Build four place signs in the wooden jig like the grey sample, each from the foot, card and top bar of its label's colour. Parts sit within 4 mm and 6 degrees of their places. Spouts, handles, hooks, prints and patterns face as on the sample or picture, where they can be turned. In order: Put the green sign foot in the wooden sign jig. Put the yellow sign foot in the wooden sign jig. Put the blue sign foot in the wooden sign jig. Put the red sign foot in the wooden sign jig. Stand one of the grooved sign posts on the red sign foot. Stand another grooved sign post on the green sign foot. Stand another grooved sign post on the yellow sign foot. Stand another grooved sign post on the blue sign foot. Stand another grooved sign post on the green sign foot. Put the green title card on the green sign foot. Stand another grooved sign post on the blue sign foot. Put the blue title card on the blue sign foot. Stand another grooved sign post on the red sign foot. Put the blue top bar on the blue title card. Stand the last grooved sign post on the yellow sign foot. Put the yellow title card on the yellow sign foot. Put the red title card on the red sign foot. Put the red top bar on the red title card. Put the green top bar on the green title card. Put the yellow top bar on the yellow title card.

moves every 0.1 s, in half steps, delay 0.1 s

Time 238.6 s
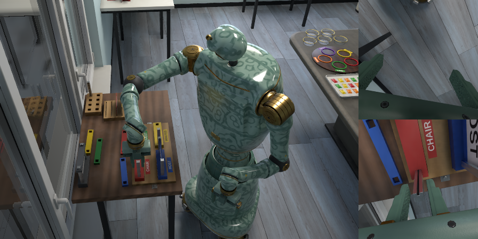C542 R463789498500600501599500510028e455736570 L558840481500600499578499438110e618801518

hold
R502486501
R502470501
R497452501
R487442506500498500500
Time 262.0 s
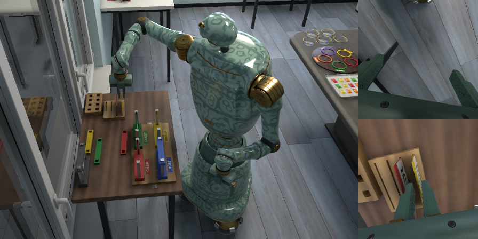C542 R431796620496600499599504512013e457725687 L555840507501600499581499441110e614801546

hold
R500502500
hold
R502500501500500500487
hold
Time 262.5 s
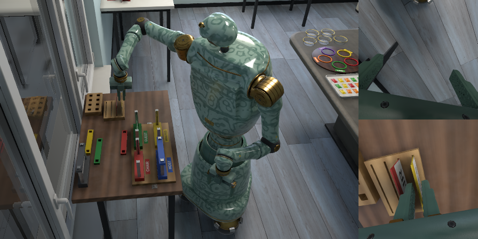C542 R431798620496600499599504512002e457725687 L555840507501600499581499441110e614801546

hold
hold
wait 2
R502482501
R502462501
R504438501
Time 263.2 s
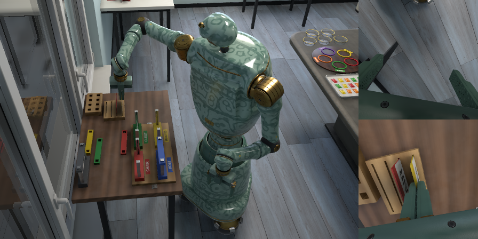C542 R431794620496600499599504512001e457724688 L555840507501600499581499441110e614801546

R507418498
R516406491501502498500
R526404482
R539414463
R553432447501500498500
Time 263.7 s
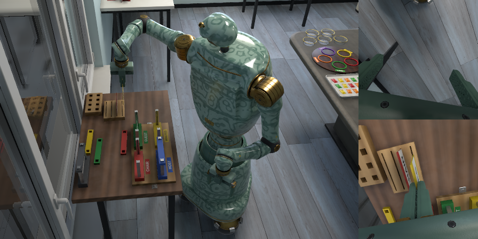C542 R437770616496600499599504512001e456723686 L555840507501600499581499441110e614801546

R564452434501500496500
R571466426e444506420
R573478422
R573482422501502498500
R575484423
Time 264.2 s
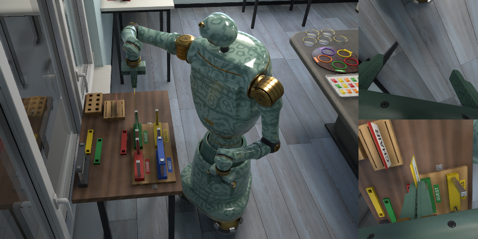C542 R455760596498600501599502511001e442724664 L555840507501600499581499441110e614801546

R575484423499500496500
R575488423
R575492421
R569506425499500497500
R561520437
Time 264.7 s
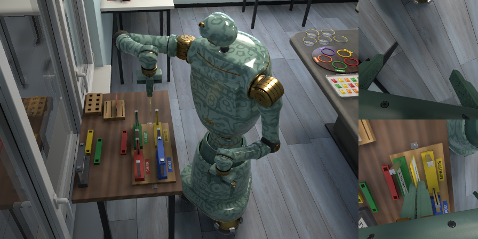C542 R475759575499600501599501511001e435719633 L555840507501600499581499441110e614801546

R539530461
R516532485499502497500
R504522495
hold
hold
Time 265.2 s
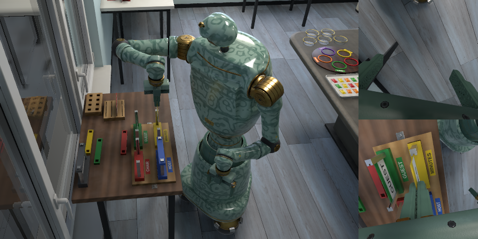C542 R480765570500600501600500510001e436723625 L555840507501600499581499441110e614801546

hold
R501508503498498499500e499516502
R501514503e499522502
R499518502
R500518500
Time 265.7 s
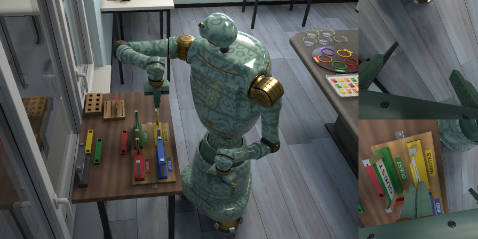C542 R480767570501600500599499511001e436726625 L555840507501600499581499441110e614802546

R502524501
R502532501
R500540500
R500546500
R501548503
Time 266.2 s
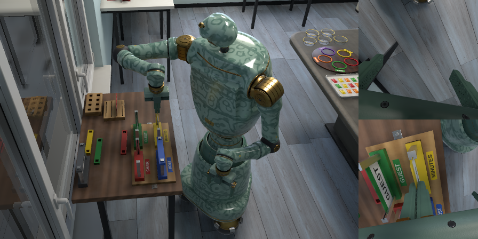C542 R480777570501600500599499511001e436734626 L555840507501600499581499441110e614802546

R501548503e507546509
R500546500
R500542500
R502534501
R500524500
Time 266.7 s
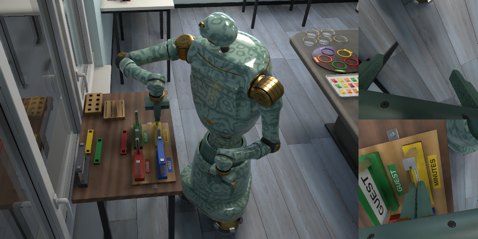C542 R481790570501600500599499511001e438744628 L555840507501600499581499441110e614801546

R500512500
R501502503
hold
hold
R499502502500500500513
hold
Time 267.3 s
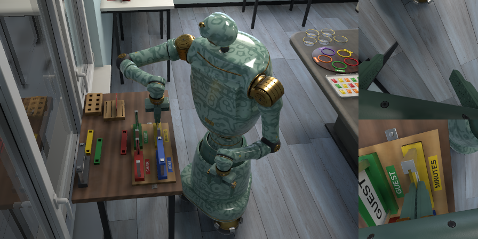C542 R480791570501600500599499511002e438745628 L555840507501600499581499441110e614801546

hold
hold
R502498501
hold
hold
R500484500
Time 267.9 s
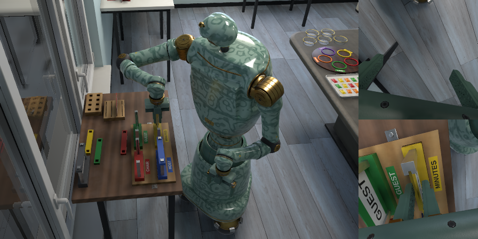C542 R480791570501600500599499511014e438745629 L555840507501600499581499441110e614801546

R500468500
R490450509
R475438523
R455446541499500502500e493464561
R439466557
